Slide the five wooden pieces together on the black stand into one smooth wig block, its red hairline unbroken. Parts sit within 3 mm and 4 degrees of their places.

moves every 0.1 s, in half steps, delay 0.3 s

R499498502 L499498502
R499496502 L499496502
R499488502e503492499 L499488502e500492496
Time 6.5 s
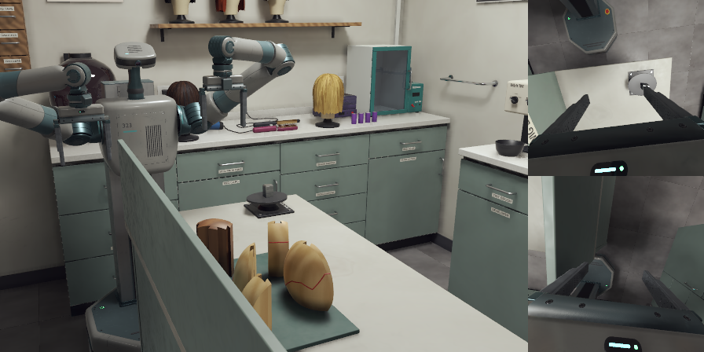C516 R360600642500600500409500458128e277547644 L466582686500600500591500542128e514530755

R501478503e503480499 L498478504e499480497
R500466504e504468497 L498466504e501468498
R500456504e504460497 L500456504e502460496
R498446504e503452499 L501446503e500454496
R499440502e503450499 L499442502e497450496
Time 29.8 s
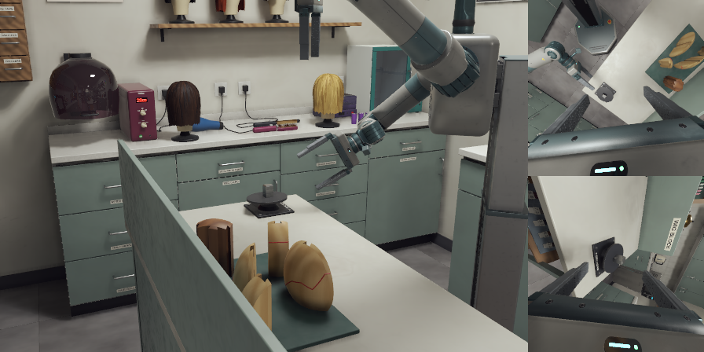C516 R538623688414550488450413493128e614598778 L534523643500600500473500404128e551470561

L473534460500454500500e506518470
L471536459499454502500e508516470
L472534457499454502497
L474534458499456502500
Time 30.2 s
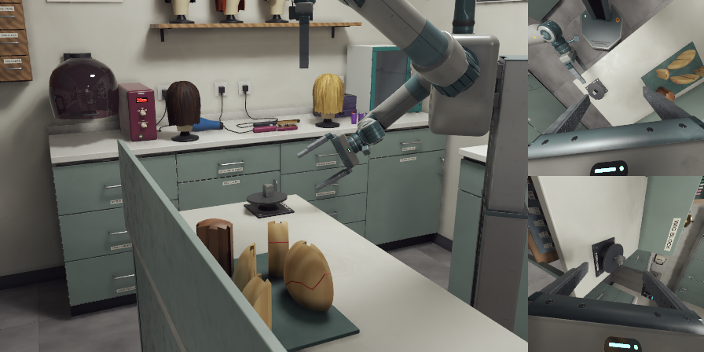C516 R538623688414550488450414493128e614598778 L529529636501600500499500400125e552474555

L473534460500456500500
R502498501 L473534460500456500500
L471534459500454500497e505520476
L473534460499454502500e506516478
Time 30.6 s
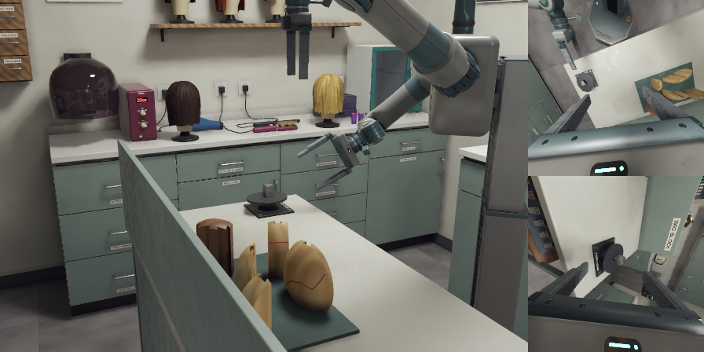C516 R538623688414550488450413493128e614598778 L523536628500600500527500404122e553478549

L473534460499454502500e506518478
L473534460499456502500e503520479
L472534457500456500500
L471534459500456500500
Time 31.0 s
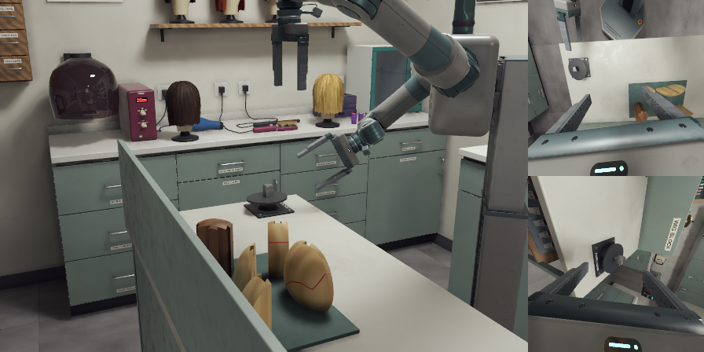C516 R538623688414550488450413493128e613598778 L517543620500600500554500416119e554481544

L473534460500454500496
L473536460499454502500
L473536460499454502500
L473534460499456502500
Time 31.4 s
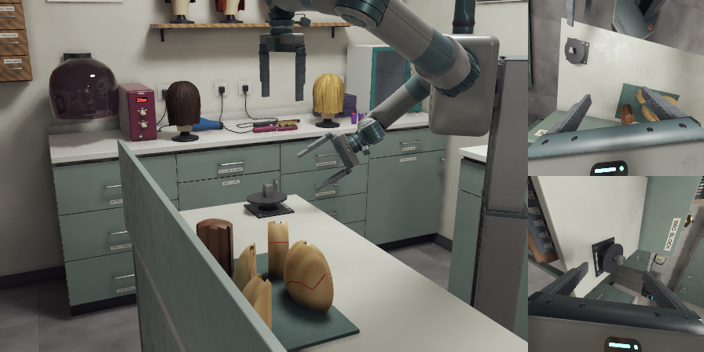C516 R538623688414550488450413493128e613598778 L512550613501600500575500434115e555486539

L473534460500456500500e496532485
L473534460500456500500e495534487
L473534460500454500496
L471534459499454502500
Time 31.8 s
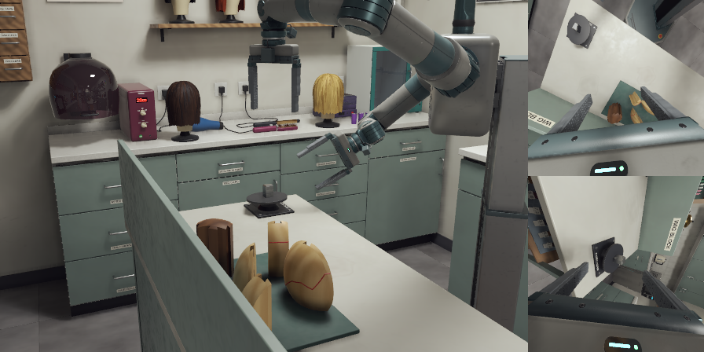C516 R538623688414550488450413493128e614598778 L506556605500600500591500459115e556491536

L473534460499454502500
L473534460499456502500e496530489
L473534460498456499500e494536490
L471534459498454499500e495532491
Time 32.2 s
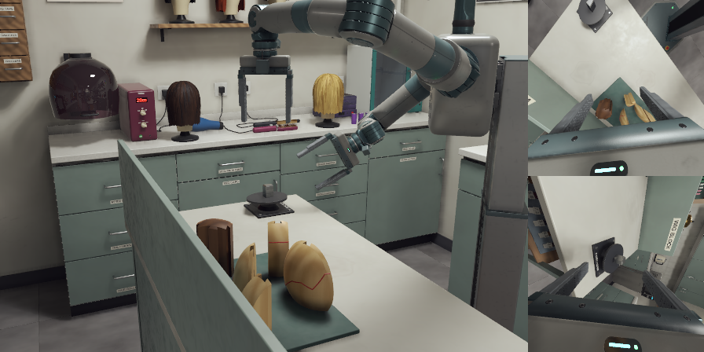C516 R538623688414550488450414493128e613598778 L500563597500600500599500487111e556496533

L471534459500454500497e496524494
L473534460499454502500e497516496
L473534460499456502500
L473534460499456502500
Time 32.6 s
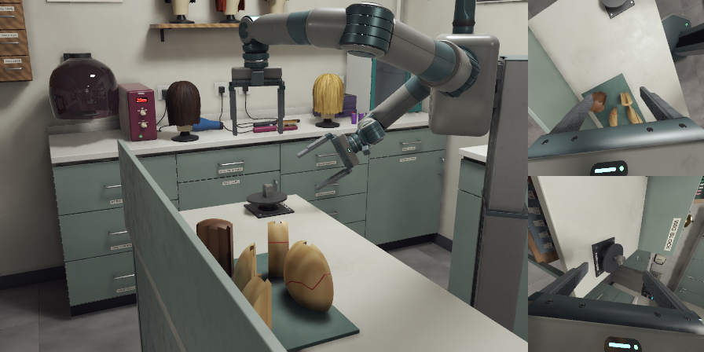C516 R538623688414550488450414493128e614598778 L494570590501600500599499516108e556502531

L473534460499456502497e493532497
L473534460499454502500
L471534459499454502500
L471534459499454502500
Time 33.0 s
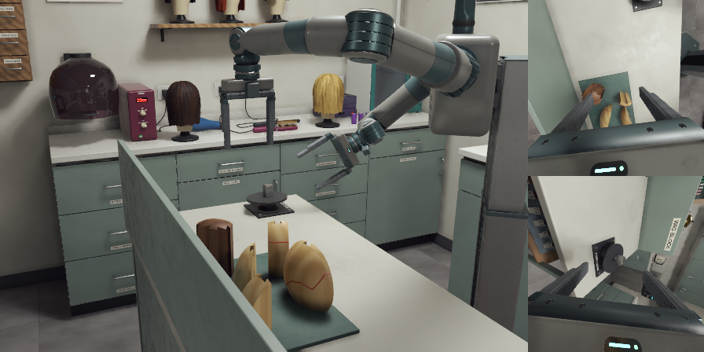C516 R538623688414550488450413493128e614598778 L489577582501600500590499543105e556505529

L474534458500456500497
L473532460500456500500
L473534460499456502500
L471534459499454502500
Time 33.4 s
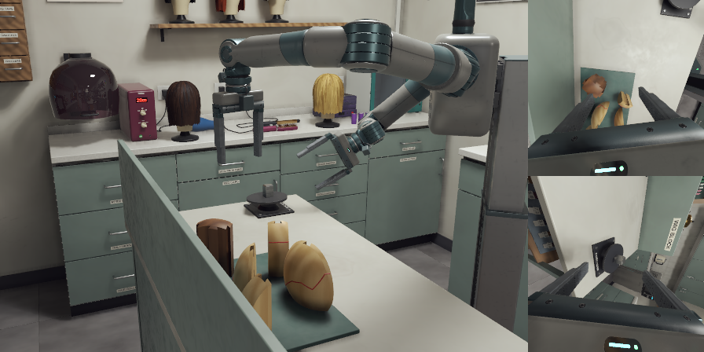C516 R538623688414550488450413493128e614598778 L483584574501600500574499567102e555510529

L471534459499454502500
L471532459499454502500
L473534460499456502497
L475534464499458502500
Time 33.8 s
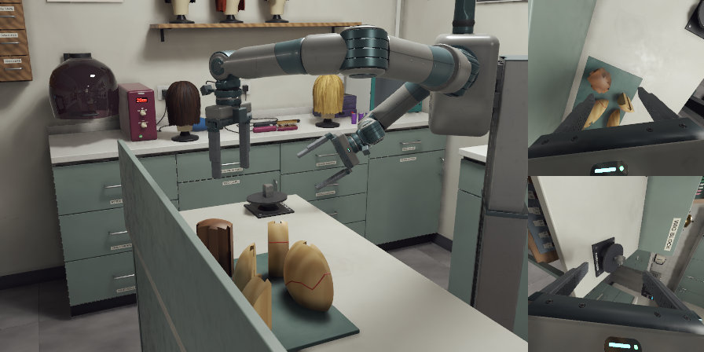C516 R538623688414550488450414493128e614598778 L477590567501600500552499586102e554512530

L478538467499462502500
L482542473499470502500
L487548480500478500500
L494550490
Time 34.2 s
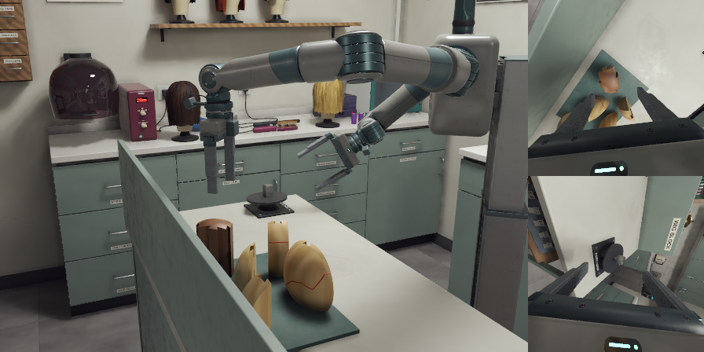C516 R538623688414550488450414493128e614598778 L472597560500600500527500596099e552515531

L499548497
L503540499
L504532500499500502500
L504518502
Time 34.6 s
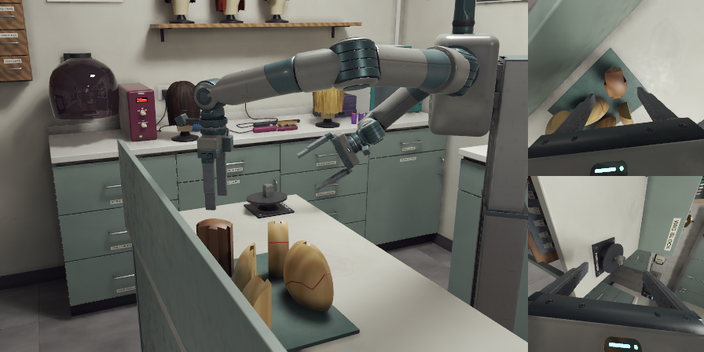C516 R538623688414550488450414493128e614598778 L470607557501600501517499599099e549519533

hold
hold
hold
hold
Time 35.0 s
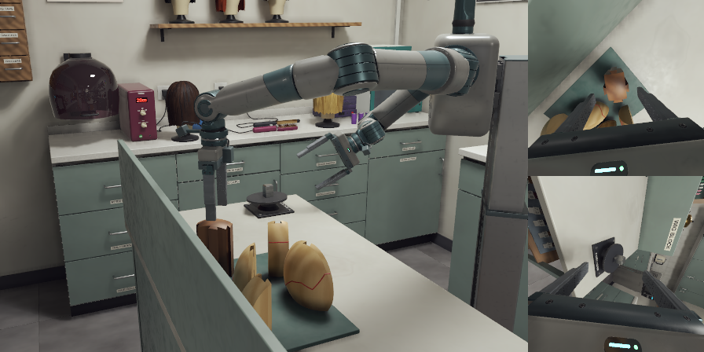C516 R538623688414550488450413493128e614598778 L470612557500600500517500599099e549521533

hold
L504496502
L505494503
hold
L505494503
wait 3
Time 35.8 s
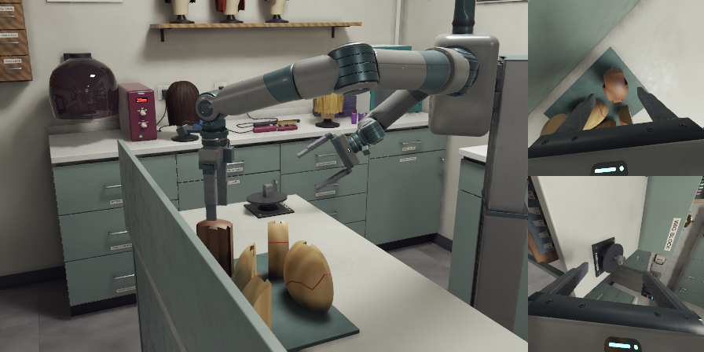C516 R538623688414550488450413493128e614598778 L470611557500600500517500599099e549521533

L502524501
L499554502
L499580502
L501586503
L502576501
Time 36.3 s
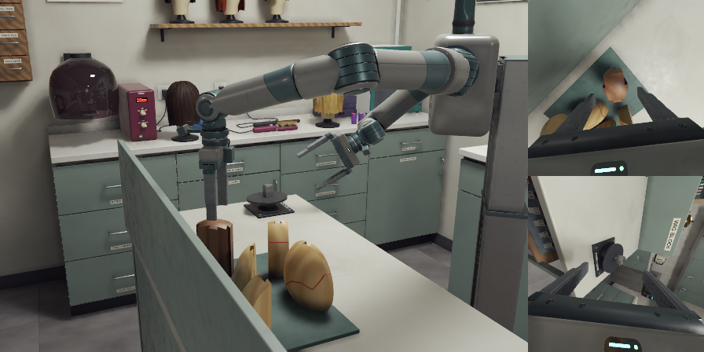C516 R538623688414550488450413493128e614598778 L470614557500600500517500599099e549523533

L504558502
L504542502
L504532502
L502520501
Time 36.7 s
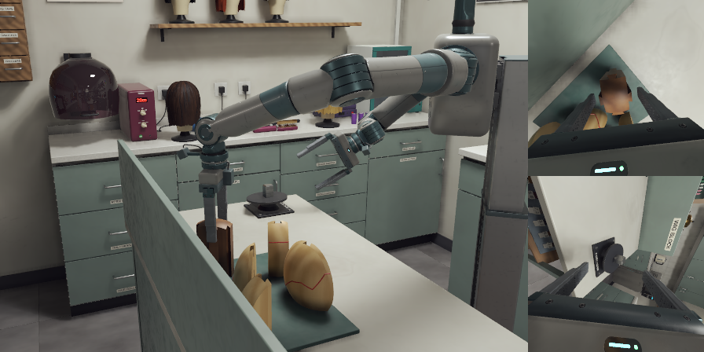C516 R538623688414550488450414493128e614598778 L470629557501600500517500599099e546529536

hold
hold
L504496502500500500460
L504496502500500500460
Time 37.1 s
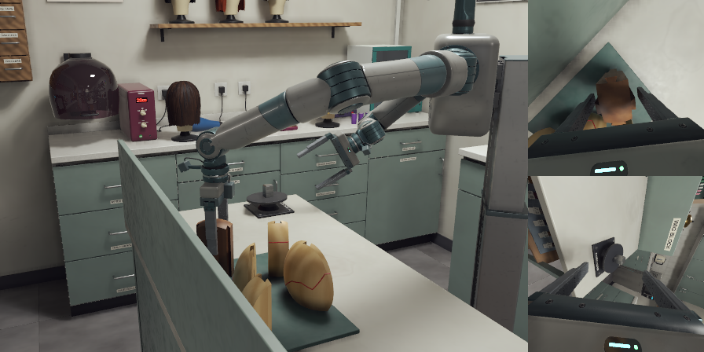C516 R538623688414550488450413493128e614598778 L470635557500600500517500599099e545531537

L504496502500500500465
hold
hold
hold
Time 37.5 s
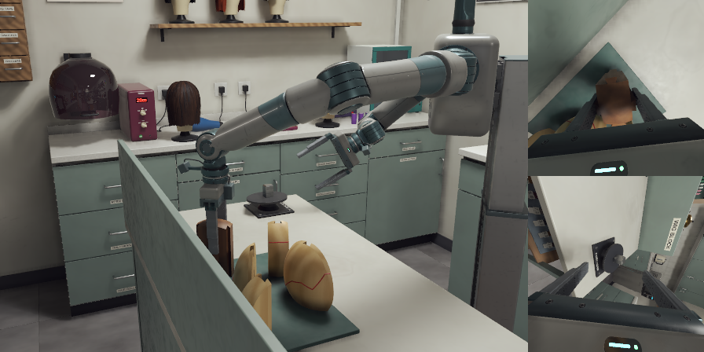C516 R538623688414550488450413493128e614598778 L470635557500600500517500599067e545531537

R502498501500500500474 L502468501
R504498502500500500460 L502438501
R504498502500500500460 L502400501
R505498503499500502460 L505378503
R504498502499500502465 L506366505500502500500
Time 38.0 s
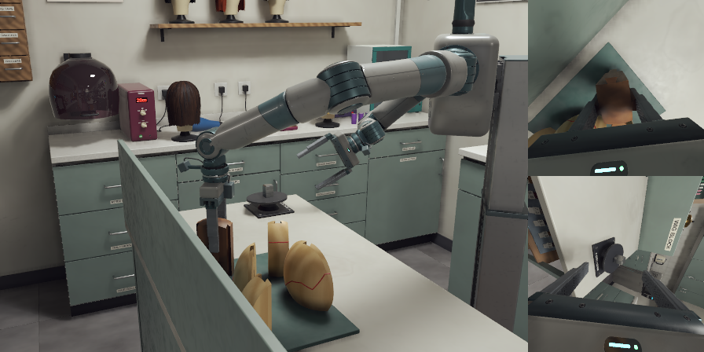C516 R538623688414550488450414493096e614598778 L470631557500600500517500599068e546530536

R504498502500500500468 L506368512500504500500e510452494
L508380524500512500500e507452499
R502498501500500500474 L511396537500520500500e499458506
L517416553498530499500e497468510
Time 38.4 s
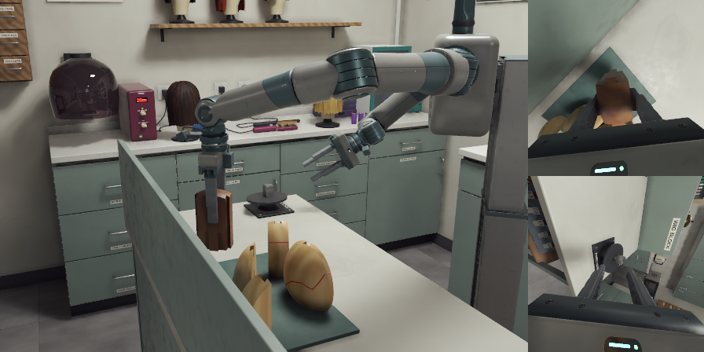C516 R538623688414550488451413493026e614598779 L470609558500600500518500598068e550521532

L520434565498536499500e493474514
L520454574500540500500e486480520
L522470578500544500500e486484520
L522482578500544500500e482490523
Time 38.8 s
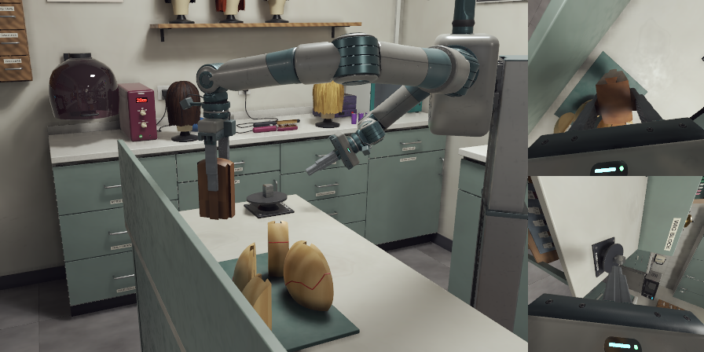C516 R538623688414550488450413493000e614598779 L472593566500600500534500594068e550514533

L522490578500544500500e482492524
L522494578502544501500e482494524
L522494579502544501500e480492528
L523494580502544501500
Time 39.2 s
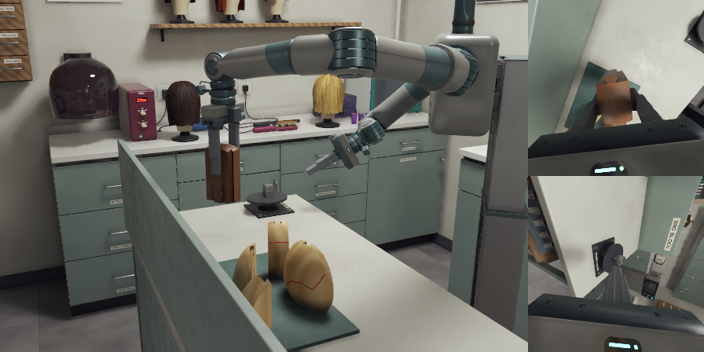C516 R538623688414550488450413493000e614598778 L475590580500600499559501581068e548512536

L523496580500544500500
L524496578500544500500
L522496578500544500500
L522496578501544498500
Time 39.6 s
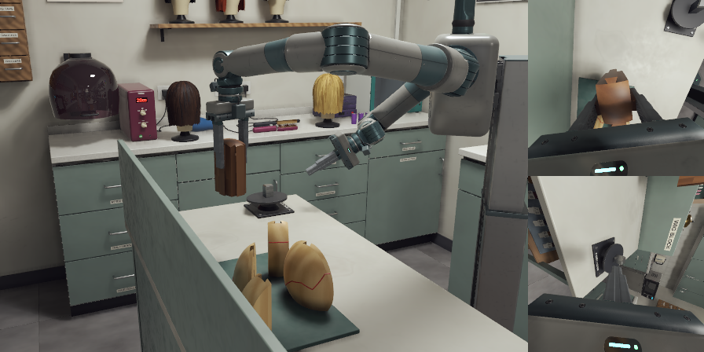C516 R538623688414550488450413493000e614599778 L479590594500600500579501561068e545511540

L522498578501544498500
L522498578500544500500
L522498578500544500500e476490546
L522496579502544501500
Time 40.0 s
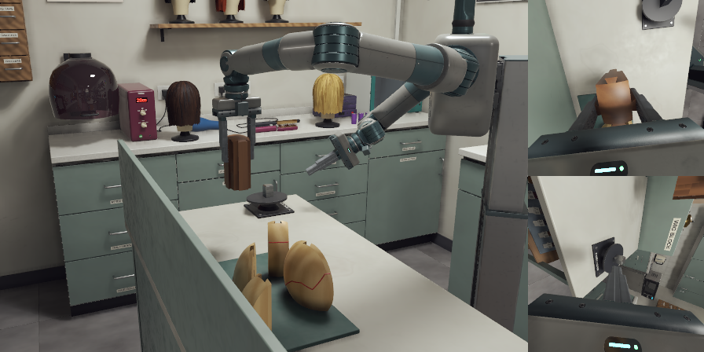C516 R538623688414550488450413493000e614599778 L482590608500600500593500537068e540510547

L522496579502544501500
L522498578502544501500
L522500578500544500500
L524500578500544500500
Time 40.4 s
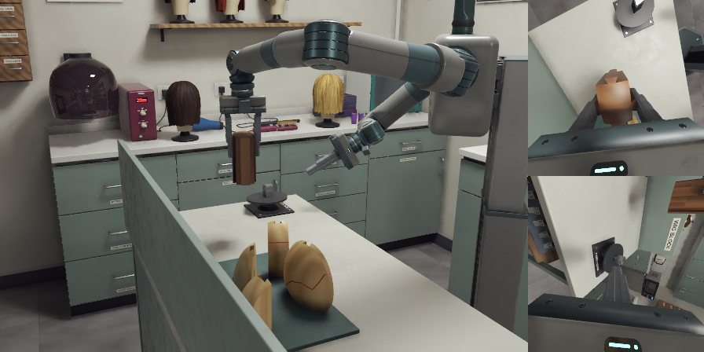C516 R538623688414550488450413493000e614599778 L486590622500600500600500509068e536509555

L524500578500544500500
L522500578500544500500e476500559
L522500578500544500500e477500560
L522502578500544500500e478502563
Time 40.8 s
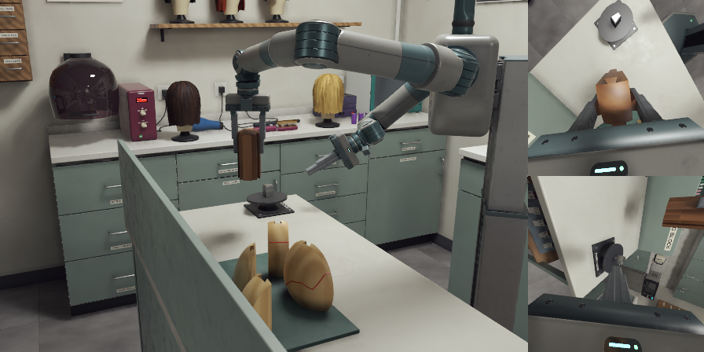C516 R538623688414550488450413493000e614599778 L489591636500600500598500481068e532509564

L522502578502544501500e480504564
L522502578502544501500e481504566
L522502578502544501500e483502567
L524502578500544500500e483506572
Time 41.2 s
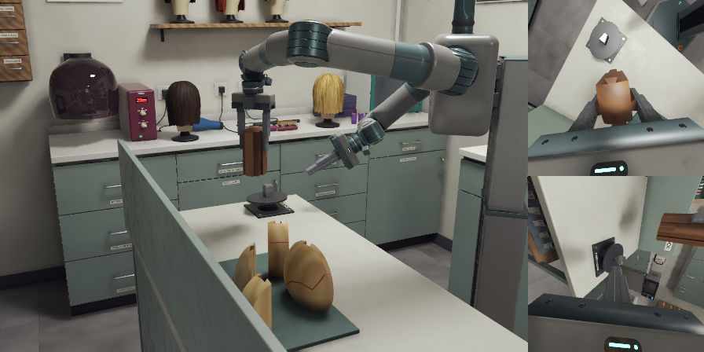C516 R538624688414550488450413493000e614599778 L493592650500600500589500454068e528509574

L522502578500544500500
L522502578500544500500
L521502577502542501500
L521502575502542501500
